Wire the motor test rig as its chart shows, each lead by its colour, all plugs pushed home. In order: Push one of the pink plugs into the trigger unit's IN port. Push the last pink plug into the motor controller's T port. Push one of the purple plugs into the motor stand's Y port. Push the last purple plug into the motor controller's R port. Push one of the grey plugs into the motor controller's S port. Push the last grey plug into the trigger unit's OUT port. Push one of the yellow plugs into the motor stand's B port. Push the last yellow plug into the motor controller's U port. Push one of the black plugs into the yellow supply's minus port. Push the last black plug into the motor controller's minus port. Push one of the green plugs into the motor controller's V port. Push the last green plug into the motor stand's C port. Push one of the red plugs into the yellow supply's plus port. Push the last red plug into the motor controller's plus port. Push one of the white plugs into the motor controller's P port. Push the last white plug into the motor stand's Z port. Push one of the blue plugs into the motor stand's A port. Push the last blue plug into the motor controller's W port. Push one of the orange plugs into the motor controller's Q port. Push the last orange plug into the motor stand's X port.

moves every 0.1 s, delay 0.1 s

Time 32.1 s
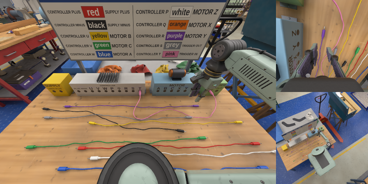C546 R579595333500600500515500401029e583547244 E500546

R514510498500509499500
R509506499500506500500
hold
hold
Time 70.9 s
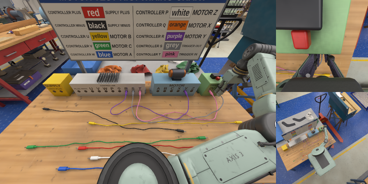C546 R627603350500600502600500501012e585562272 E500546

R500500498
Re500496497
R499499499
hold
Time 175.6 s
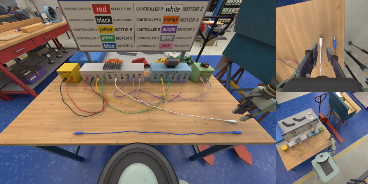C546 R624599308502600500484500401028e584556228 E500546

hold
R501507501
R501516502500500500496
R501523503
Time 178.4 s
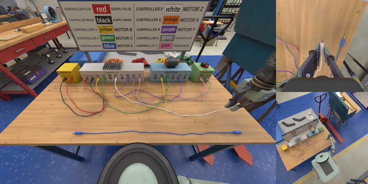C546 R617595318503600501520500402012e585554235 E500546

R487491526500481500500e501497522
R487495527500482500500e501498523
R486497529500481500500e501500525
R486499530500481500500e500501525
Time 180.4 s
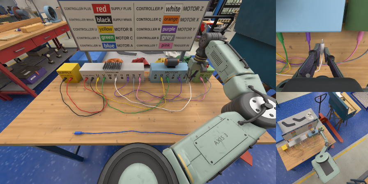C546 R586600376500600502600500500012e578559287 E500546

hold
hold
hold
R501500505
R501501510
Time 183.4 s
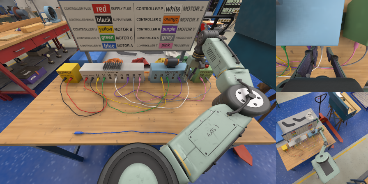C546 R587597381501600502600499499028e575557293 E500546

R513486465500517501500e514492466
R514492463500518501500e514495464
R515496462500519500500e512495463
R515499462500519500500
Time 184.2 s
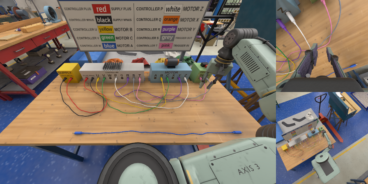C546 R599590349502600502586500448028e585554262 E500546

R515499461500519500500
R515500462499518500500
R515501463499518501500
R515501462500519501500e497497467
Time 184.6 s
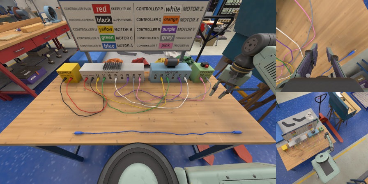C546 R606590332502600502567500426028e586554246 E500546

R515500462500519500500
R515500462499519500500
R515502463499518500500
R515505463500519500500
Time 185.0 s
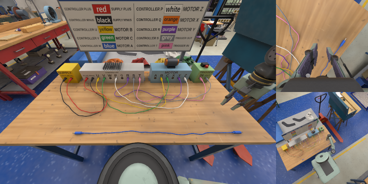C546 R612590316502600501543500410028e584553232 E500546

R514508464500519500500e493502472
R513512467499518501500e493502476
R511515472499516501500e494505479
R509515478500513500500e495506483
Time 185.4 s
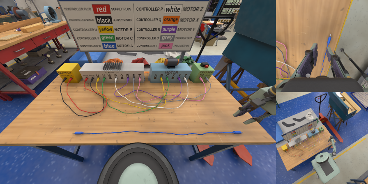C546 R618594300502600501516500401028e581555220 E500546

R506511484500509499500
R504507491500505500500
hold
R500501499500501500500
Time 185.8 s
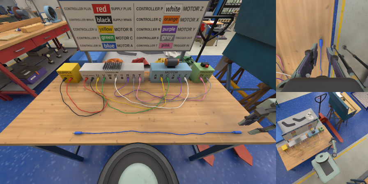C546 R621599292502600501501501400028e579557214 E500546

hold
hold
R499507502499500500497
R498516504499500500496
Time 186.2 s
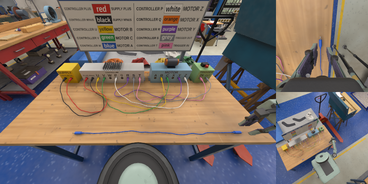C546 R621599292502600501500501400028e579557213 E500546

R497522504
R497524503500500499500
R498522502e500510495
R500517501e500506497
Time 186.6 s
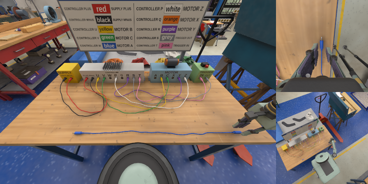C546 R620608294503600500500500400024e580562213 E500546

R500512500e500505498
R500509500e500505498
R500505500e500502499
hold
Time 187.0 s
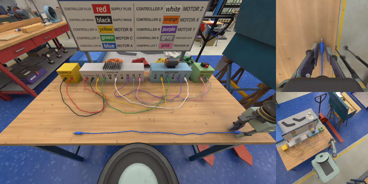C546 R620614294503600500500500400024e581564213 E500546

hold
R500500500500500500476
hold
hold
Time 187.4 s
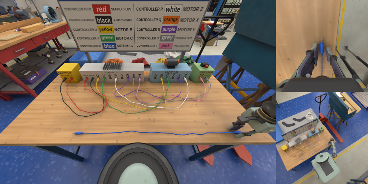C546 R620615294503600500500500400023e581564213 E500546

hold
hold
hold
hold
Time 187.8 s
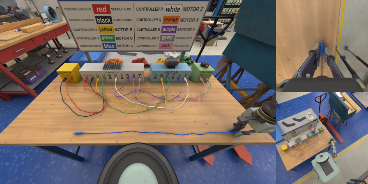C546 R620615294503600500500500400012e580564213 E500546

hold
hold
hold
R496490500500498500500
R492479501500495500500
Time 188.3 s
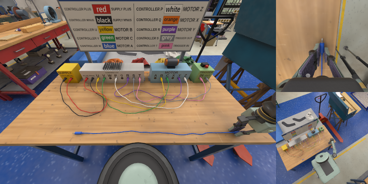C546 R620614294503600500500500400012e580564213 E500546

R487469505500491500500
R483465511500488500500e499482507
R478464518500485500500e501480514
R474468523500484501500e503484518
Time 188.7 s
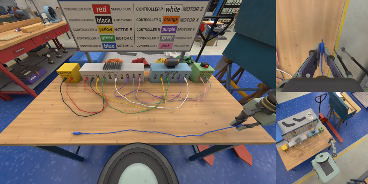C546 R613600297504600501515500401012e580559214 E500546

R471476528500483501500e504488520
R468485531500482500500
R465493534500482500500
R464497534500483501500
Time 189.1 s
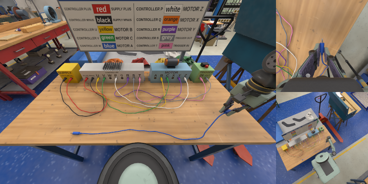C546 R600591310504600501541500409012e581553222 E500546

R462500536500482501500e506497530
R462500536500482500500e505496531
R463500535500483500500e504497533
R463500535501483500500e503499535
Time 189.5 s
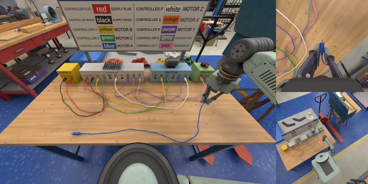C546 R583590326503600501564499423012e584552236 E500546

R464500535501482501500e501498537
R464500535500482501500
R464500535500483500500
R462501536501483500500
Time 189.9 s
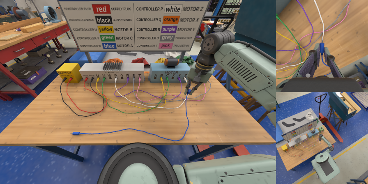C546 R567590341502600502582500443012e585551252 E500546

R463500536501483500500
R463500536501483500500e490497541
R463501535501483500500
R463502534501482500500
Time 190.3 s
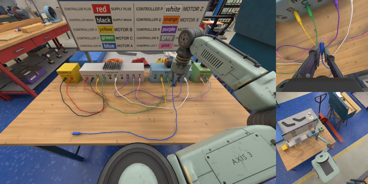C546 R550591358501600502594500467012e581550272 E500546

R464506533500482500500
R465512532500483500500e484505537
R472520526501486500500e488508528
R481524520501490501500e493513519
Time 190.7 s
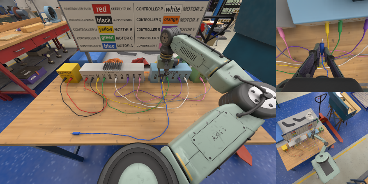C546 R535595372501600502600499493012e575552290 E500546

R491523513501495501500
R497518507
R500509502
hold
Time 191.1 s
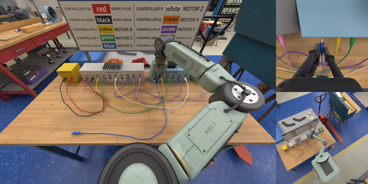C546 R531603377500600503600500500012e572557296 E500546

hold
hold
R500500505500499500500
R501500510
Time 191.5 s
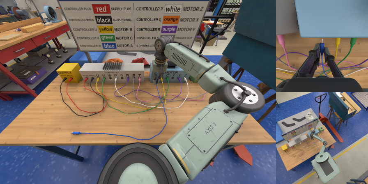C546 R531604377500600503600500500012e573557296 E500546

R501500510
R500500509
R500500509500499499500
R500500511
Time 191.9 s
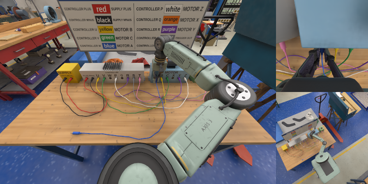C546 R531604381500600503600500501012e571558299 E500546

R500500512501500500500
R500500511
hold
hold
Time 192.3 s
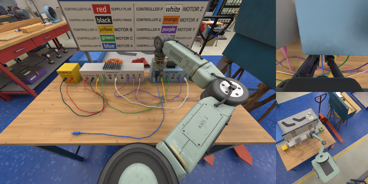C546 R531604384500600501600500501012e568558303 E500546

R500500502
R500500499e503496495
R500500498
hold
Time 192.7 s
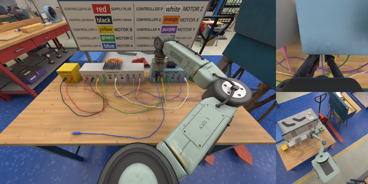C546 R531604384500600503600500501012e569558301 E500546

hold
R500499498499500500516
hold
hold
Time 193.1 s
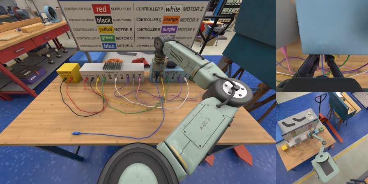C546 R531604383500600503600500501014e569557301 E500546

R500500500
hold
hold
R500494498
